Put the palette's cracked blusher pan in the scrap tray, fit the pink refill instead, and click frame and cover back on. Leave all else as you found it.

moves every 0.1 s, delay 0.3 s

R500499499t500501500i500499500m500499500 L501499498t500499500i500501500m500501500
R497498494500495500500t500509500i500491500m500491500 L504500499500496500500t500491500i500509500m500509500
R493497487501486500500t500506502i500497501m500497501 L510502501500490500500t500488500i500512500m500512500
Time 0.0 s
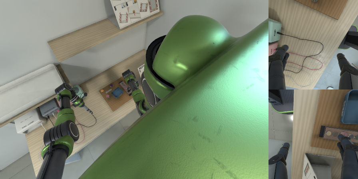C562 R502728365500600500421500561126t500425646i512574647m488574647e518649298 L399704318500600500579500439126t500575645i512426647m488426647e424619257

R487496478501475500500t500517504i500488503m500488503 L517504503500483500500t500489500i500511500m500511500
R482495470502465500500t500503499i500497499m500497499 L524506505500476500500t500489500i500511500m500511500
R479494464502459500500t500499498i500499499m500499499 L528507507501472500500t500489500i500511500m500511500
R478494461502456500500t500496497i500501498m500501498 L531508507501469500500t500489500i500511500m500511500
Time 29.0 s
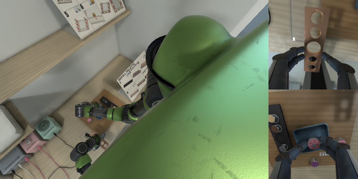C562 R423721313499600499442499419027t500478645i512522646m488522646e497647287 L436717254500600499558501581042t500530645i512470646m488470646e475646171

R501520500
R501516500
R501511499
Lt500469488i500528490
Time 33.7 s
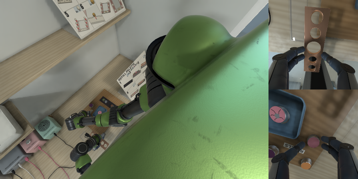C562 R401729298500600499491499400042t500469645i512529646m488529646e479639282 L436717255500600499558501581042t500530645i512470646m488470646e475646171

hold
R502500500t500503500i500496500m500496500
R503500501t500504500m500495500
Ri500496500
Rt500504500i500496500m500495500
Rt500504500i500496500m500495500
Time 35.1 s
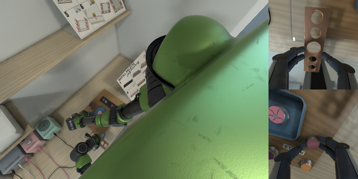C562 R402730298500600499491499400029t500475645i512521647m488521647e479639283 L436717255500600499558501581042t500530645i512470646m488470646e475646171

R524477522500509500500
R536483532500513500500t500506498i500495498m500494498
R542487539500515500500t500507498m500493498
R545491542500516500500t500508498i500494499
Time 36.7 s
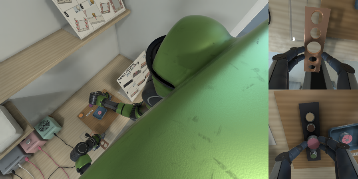C562 R441723336499600498442498418027t500477645i512521646m488521647e510650289 L436717254500600499558501581042t500530645i512471646m488471646e474646171

hold
R501500500
hold
hold
hold
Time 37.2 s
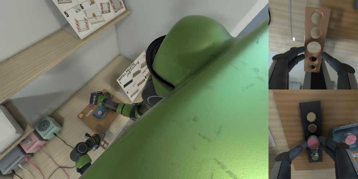C562 R441724336499600499442498419027t500477645i512521646m488521647e509650289 L436717254500600499558501581042t500530645i512471646m488471646e474646171

hold
hold
R500499499
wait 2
R501504498504500505500
R501509497507500510500
R502511497507500510500
R502509498
R503505498
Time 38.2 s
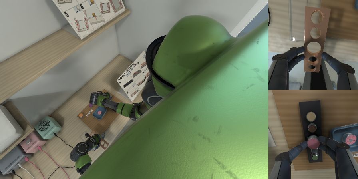C562 R441725336496600501442499419027t500477645i512521646m488521647e512650288 L436717254500600499558501581042t500530645i512471646m488471646e474646171

R503503498500500500500
R502502498498500497500
R500502499495500494500
R499502500494500492500
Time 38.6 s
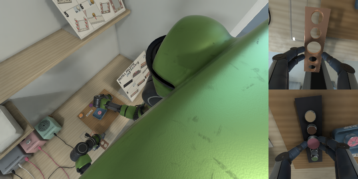C562 R441728336489599506442499419027t500477645i512521646m488521647e514650287 L436717255500600499558501581042t500530645i512471646m488471646e474646171

R499502501494500492500
hold
R500501500498500497500
hold
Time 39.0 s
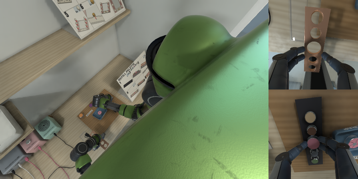C562 R441729335496600501442498419027t500477645i512521646m488521647e510650289 L436717254500600499558501581042t500530645i512471646m488471646e474646171

hold
hold
R501500500t500506498i500496499m500495499
Rt500502500i500498500m500498500
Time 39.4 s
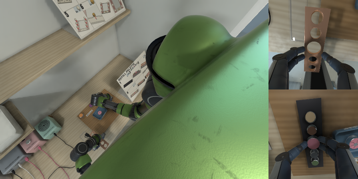C562 R441729335499600499442498419027t500477645i512521646m488521647e508649290 L436717255500600499558501581042t500530645i512471646m488471646e474646171

R501499500t500499500i500501500m500501500
R501497499t500498500i500502500m500502500 L500499501
R501488499t500496500i500503500m500503500 L497499512
R503478499t500496500i500504500m500504500 L493500525
R517473496t500494500i500506500m500507500 L492500543499500500500
R533474492t500496500 L493500555
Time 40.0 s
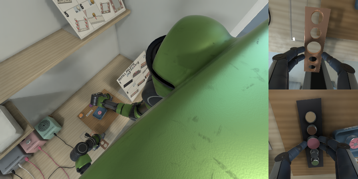C562 R441728335499600498442498419032t500474645i512523647m488523647e508649290 L436717255500600499558501581042t500530645i512471646m488471646e474646171

R550479487i500504500 L496499564
R560484485 L499500567
R566489483 L502500569500501500500
R566492483 L505501568
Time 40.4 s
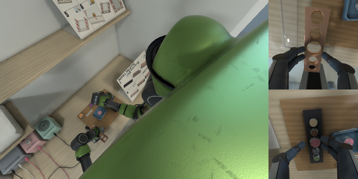C562 R450720333499600498442498419043t500469645i512529647m488530647e518651286 L434717271500600498558502581042t500530645i512471646m488471646e464650183

R560495485 L506501568500500499500
R549497488 L508502568500500499500
R532499492 L510503568
L512504567
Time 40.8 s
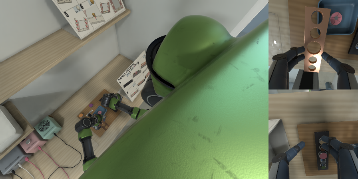C562 R467717328499600498442498419044t500469645i512530647m488530647e533651279 L434718291500600497559502581042t500530645i512471646m488471646e457651196

L516505566500500500500
L518507563
L520508554
L519509542
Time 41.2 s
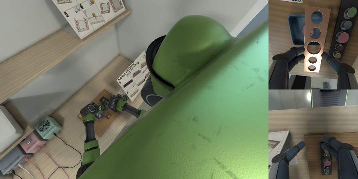C562 R478717326499600498442498419044t500469645i512530647m488530647e543648273 L438719316501600496559503581042t500530645i512471646m488471646e450647222

L514509526
L508508512501500499500
R500499498 L503506503
L501504500
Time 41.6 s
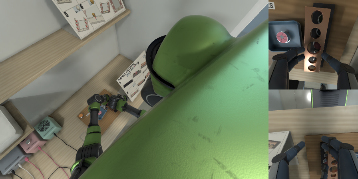C562 R478717326499600498442498419044t500469645i512530647m488530647e544648272 L444723331501600496559503581042t500530645i512471646m488471646e449640238

hold
hold
hold
hold
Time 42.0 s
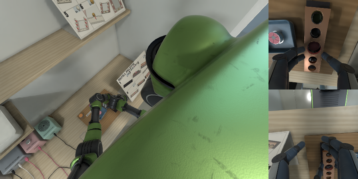C562 R478717326499600498442498419044t500469645i512530647m488530647e544648273 L445725332502600496559502581042t500530645i512471646m488471646e449639240

hold
hold
L499499498
hold
L499499498
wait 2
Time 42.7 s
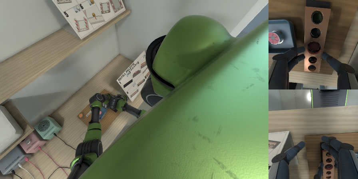C562 R478717326499600498442498419044t500469645i512530647m488530647e544648273 L445725332502600496559502581042t500530645i512471646m488471646e449639240

L498502497506500496500
L496504495511500492500
L495506494512500491500
L497505496509500494500
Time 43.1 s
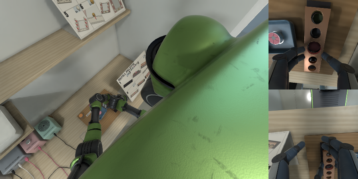C562 R478717326499600498442498419044t500469645i512530647m488530647e544648272 L444725332503600497559501581042t500530645i512471646m488471646e448639239

L500503500505500497500
L503502502
L503501503498500501500
L503501503494500504500
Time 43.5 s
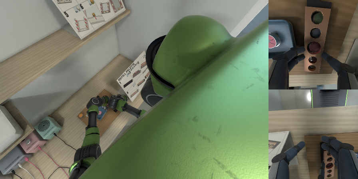C562 R478717326499600498442498419044t500469645i512530647m488530647e544648273 L444727331510599508559487580042t500530645i512471646m488471646e447642235

L502501502491500507500
L502502501490500508500
L501503500492500506500
hold
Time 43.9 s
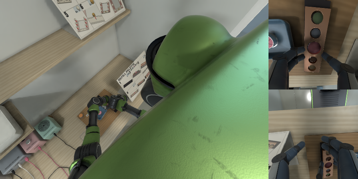C562 R478717326499600498442498419044t500469645i512530647m488530647e544648273 L444727332508600505559491581042t500530645i512471646m488471646e447641237

hold
hold
hold
Li500527490m500527491
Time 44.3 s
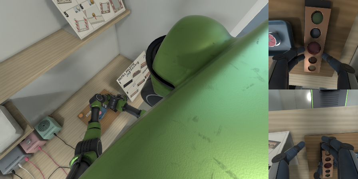C562 R478717326499600498442498419044t500469645i512530647m488530647e543648273 L444727333503600497559501581042t500530645i512471646m488471646e448638242

hold
hold
hold
hold
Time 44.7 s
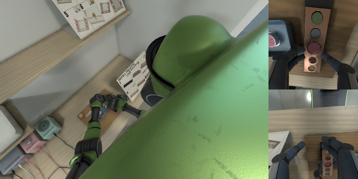C562 R478717326499600498442498419044t500469645i512530647m488530647e544648272 L444728332502600496559502581042t500531645i512471646m488471646e448638242

L500501499t500470490i500525491m500525491
L500504499t500476494i500520494m500520494
L500507499t500482496i500516495m500516496
L501509498t500485497i500513497m500513497
L501510498t500486497i500511497m500511497
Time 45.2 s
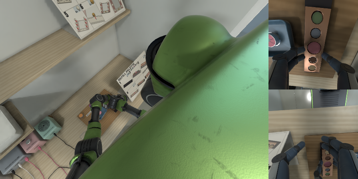C562 R478717326499600498442498419044t500469645i512530647m488530647e544648273 L444728333502600496559502581042t500531645i512471646m488471646e448637243

L500512498t500490498i500508499m500508498
L500513498t500492499i500505500m500506499
L500511497t500492498m500506500
L500505497
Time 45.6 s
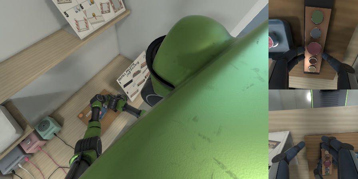C562 R478717326499600498442498419044t500469645i512530647m488530647e543648273 L444730333502600497559501581043t500531645i512471645m488471646e447636245

L500498497
L500495497
L500494497
hold
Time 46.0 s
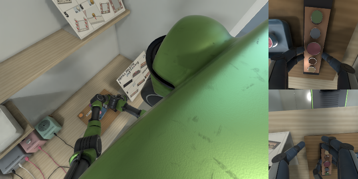C562 R477717326499600498442498419044t500469645i512530647m488530647e543649273 L444730334502600497559502581044t500531645i512469645m488469646e447637245

hold
L501497498
hold
hold
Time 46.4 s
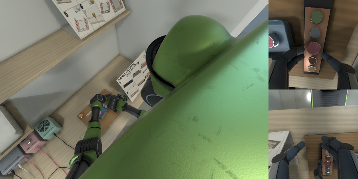C562 R478717326499600498442498419044t500469645i512530647m488530647e544648272 L445729332502600496559502581044t500531645i512469646m488469647e448637242

hold
hold
hold
L500500499
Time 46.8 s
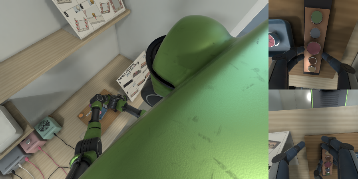C562 R478717326499600498442498419044t500469645i512530647m488530647e544648272 L444729332502600496559502581044t500531645i512469646m488469647e448637243

L500502499
L500503499
L500503499
hold
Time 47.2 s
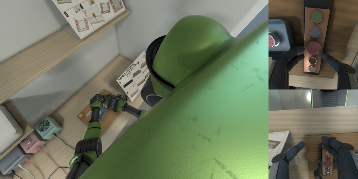C562 R478717326499600498442498419044t500469645i512530647m488530647e544648273 L444729333502600496559502581044t500531645i512469646m488469647e448637243

hold
hold
Lt500494499i500505499m500505499
L500499499t500498500i500502500m500502500
L500498499t500501500i500499500m500499500
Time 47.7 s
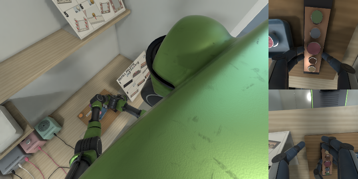C562 R478717326499600498442498419044t500469645i512530647m488530647e544648273 L444730333502600496559502581045t500531645i512469646m488469647e448637244

L501496499t500502500i500498500m500498500
L500485499t500503500i500496500m500496500
L499474496t500504500i500496500m500496500
L493474480t500510500i500490500m500490500
L486481462500501501500t500509500
L480490445t500507500
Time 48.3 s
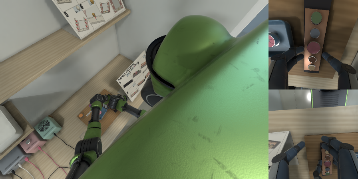C562 R478717326499600498442498419044t500469645i512530647m488530647e544648272 L444726333502600497559501581051t500535645i512466646m488466647e448638241

L476494437
L475496433500501501500
L475498432
L475499431500501501500
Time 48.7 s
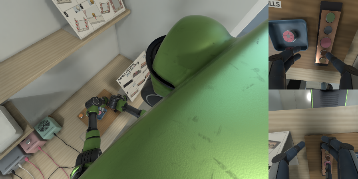C562 R478717326499600498442498419044t500469645i512530647m488530647e544648273 L439721319501600497560502580068t500543645i512458646m488458647e449646225

L474500431
L474500431500500501500
L475501432500500501500
L475501432500501501500
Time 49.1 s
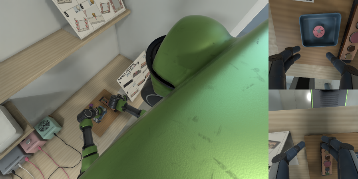C562 R478717326499600498442498419044t500469645i512530647m488530647e544648273 L430721297501600498560501580069t500544645i512457646m488457647e452650206

L475502432500501501500
L475503433500501501500
L476505434500501502500
L478506441
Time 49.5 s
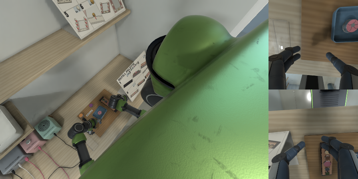C562 R478717326499600498442498419044t500469645i512530647m488530647e543648273 L421721276500600499561501580069t500544645i512457646m488457647e459651192

L482507451
L489508469
L494509484
L498508494
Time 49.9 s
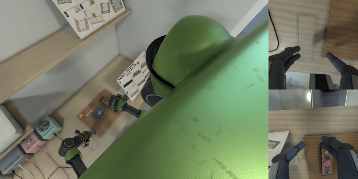C562 R478717326499600498442498419044t500469645i512530647m488530647e543648273 L413723256499600500561501579069t500544645i512457646m488457647e467650187

hold
hold
hold
hold
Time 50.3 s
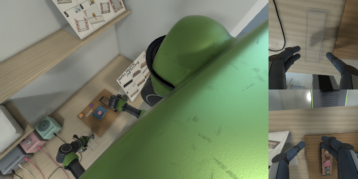C562 R478717326499600498442498419044t500469645i512530647m488530647e543648273 L412725252498600499561502579069t500544645i512457646m488457647e468650187

hold
L501500500
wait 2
L501508500
L500515500
L500520500
L500519500
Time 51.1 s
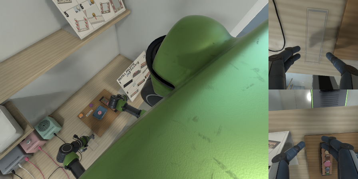C562 R478717326499600498442498419044t500469645i512530647m488530647e543648273 L412726252498600499561502579069t500544645i512457646m488457647e468650187

L500515500
L501510499501500500500
hold
L501502499
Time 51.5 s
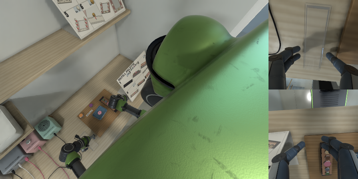C562 R478717326499600498442498419044t500469645i512530647m488530647e544648273 L412732252498600499561502579069t500544645i512457646m488457647e466650188

hold
hold
hold
L500501501t500495500i500505500m500505500
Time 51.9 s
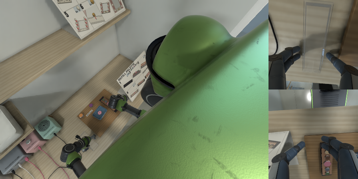C562 R478717326499600498442498419044t500469645i512530647m488530647e543648273 L412734252498600499561501579069t500544645i512457646m488457647e466650188

hold
L500501501t500495500i500505500m500505500
Lt500495500i500505500m500505500
Lt500495500i500505500m500505500
Lt500495500i500505500m500505500
L500501499499500501500t500495500i500505500m500505500
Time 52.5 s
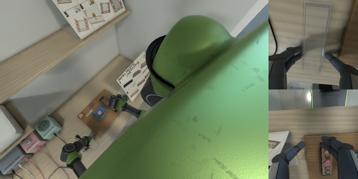C562 R478717326499600498442498419044t500469645i512530647m488530647e543648273 L411734253499600500561501579060t500540645i512462646m488462647e466650189

Lt500500501i500501500m500505500
Lt500494499i500504499m500504499
L500499499t500480495i500514497m500514497
L500487500t500467489i500523494m500523493
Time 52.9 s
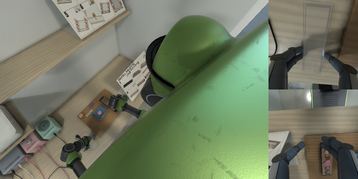C562 R478717326499600498442498419044t500469645i512530647m488530647e543648273 L411734253498600499561502579053t500537645i512466647m488466647e466650189

L502473503500500500500t500465487i500526492m500526492
L508468517t500466488i500528492m500528492
L515471533m500528491
L521478549
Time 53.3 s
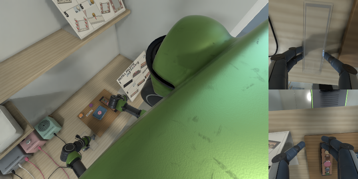C562 R478717326499600498442498419044t500469645i512530647m488530647e544648273 L411732253498600499561502579049t500534644i512467646m488467647e466650188

L524483558500499500500
L526488563
L527491566
L528493567
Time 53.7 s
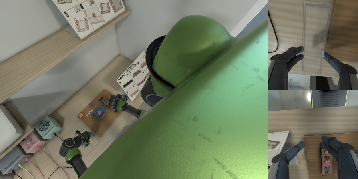C562 R478717326499600498442498419044t500469645i512530647m488530647e543648273 L416723264498600499561503579049t500534644i512467646m488467647e463651189

L529495567501499499500
L529496566
L529497566
L528499566501499500500
